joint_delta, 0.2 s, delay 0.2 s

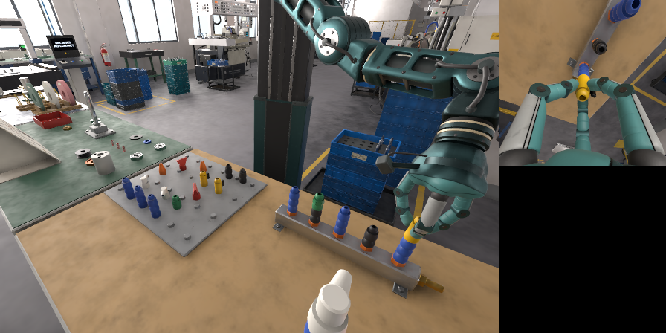R joints -59 48 39 -39 -75 -103, 426 449 139, 1 1 -100, -98 20 0, 15, tips 0 -16 152, 14 8 151, -13 8 152. Torso joints 842. Base. Camera 815 308 438, -76 -38 -52, -45 89 -1

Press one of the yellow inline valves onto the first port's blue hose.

R500500500500501501495t500500500i500500500m500500500 B500500500
